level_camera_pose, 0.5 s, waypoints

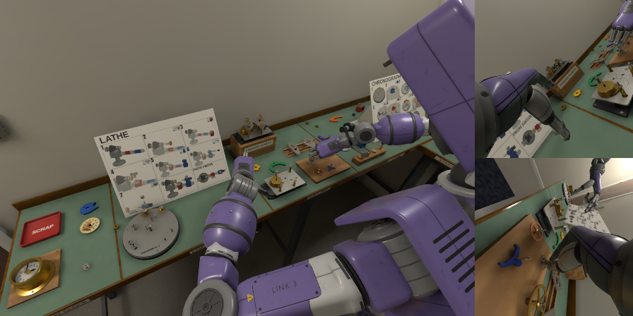R 333 666 748, -33 80 49, -88 -7 -47, 0, tips 15 38 125, 16 55 126, 6 44 74, -10 40 66. L 32 595 575, -2 89 46, -9 45 -89, 96, tips 15 12 123, 24 -105 124, 6 -106 125, -10 -40 66. Base. Camera 713, 0 67 74, 100 0 0
R583666437467580549412493453000t500500500i500500500m500500500r500500500 L508649394498589546491545411096t500500500i500500500m500500500r500500500 B500500500

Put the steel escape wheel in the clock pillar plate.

R583664437467580549412493453000t500502498i500496499m500500498r500500498 L508649394497589546491545411096m499500500
